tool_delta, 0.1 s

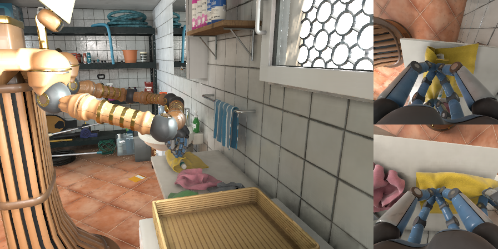R -57 532 1397, 0 100 0, 43 0 90, 2, tips 0 -10 179, 9 0 178, -1 11 178, -13 3 180. L -99 534 1540, -1 100 0, 43 0 90, 6, tips 0 12 179, 11 2 176, -1 -14 179, -15 -1 180. Base. Camera 611, 0 25 97, 100 1 0

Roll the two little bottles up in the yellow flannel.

R491509499499499500498t500515491i478499486m501479487r524497485 L491509498499499500494t500485490i483498489m501522486r524501484
